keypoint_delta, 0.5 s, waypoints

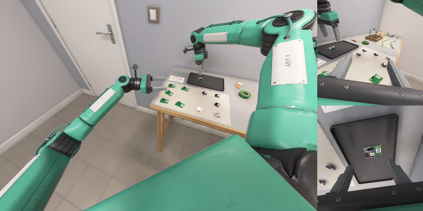R 295 379 676, 31 94 -13, 36 1 93, 75. L 29 341 468, 100 0 3, 3 -1 -100, 75. Camera 461, 0 74 67, 100 0 0

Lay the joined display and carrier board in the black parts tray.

R497478502498500500498500500 L500500499500502500500499500
